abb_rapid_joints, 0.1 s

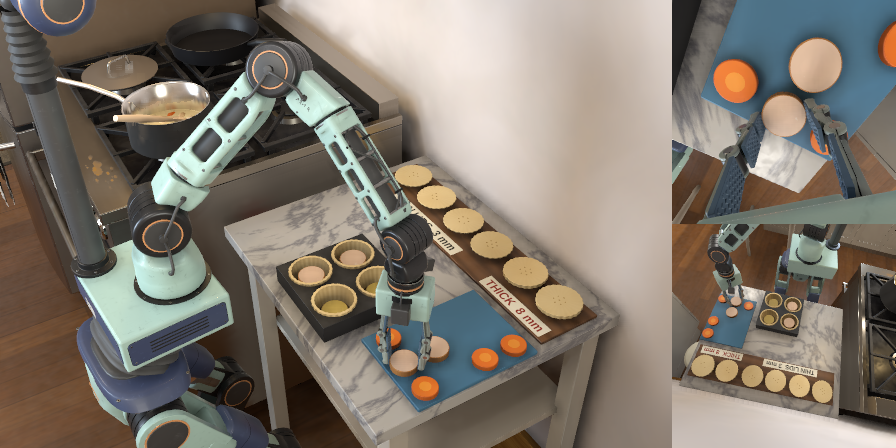R joints 16 39 -42 111 36 45 60, 329 -348 839, 0 0 -100, 65 -76 0, 53. Torso joints 308. Base. Camera -293 -1140 1941, 41 67 -62, 83 -55 -4
MoveAbsJ [16.0,38.7,-42.1,110.8,36.4,44.6,60.4], vmax, fine, tool0;
g_MoveTo 53.3;
Set_torso [307.6];
Set_base [0.0,0.0,0.0];

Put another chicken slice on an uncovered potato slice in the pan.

MoveAbsJ [15.3,37.8,-42.8,111.0,35.8,45.1,60.9], vmax, fine, tool0;
g_MoveTo 51.0;
Set_base [0.0,-0.1,0.0];
